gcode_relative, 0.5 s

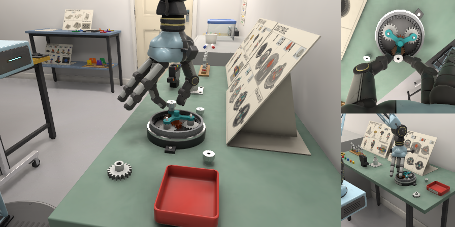R 634 80 86, 0 -1 -100, -87 -50 1, 31, tips 0 -28 176, 30 125 157, 0 26 178, -30 125 157. Camera 681 -533 313, -7 91 -40, 100 8 1

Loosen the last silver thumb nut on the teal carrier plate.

G91 G1 X0.2 Y0.2 Z0.0 A0.1 B-0.1 C3.2 S18.1
M100 (thumb) 0.0 6.2 -1.1
M100 (middle) 0.0 -7.9 -1.1
